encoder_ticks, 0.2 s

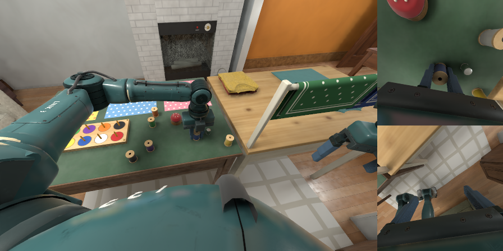R joints -28 119 22 121 109 -70 40, 369 -326 917, 0 0 -100, 0 -100 0, 110. L joints 79 27 -91 97 80 -86 95, 446 78 798, -1 1 -100, 42 -91 -1, 29. Torso joints 316. Base. Head 15 48. Camera 105 20 1242, 65 17 -74, 26 -97 0
1731,3405,2301,3425,3283,1253,2506,110,2943,2354,1014,3149,2955,1070,3131,29,316,0,0,2048,2218,2595

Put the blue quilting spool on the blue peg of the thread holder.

1731,3405,2301,3425,3283,1253,2506,110,2943,2354,1014,3149,2955,1070,3131,25,316,0,0,2048,2218,2595
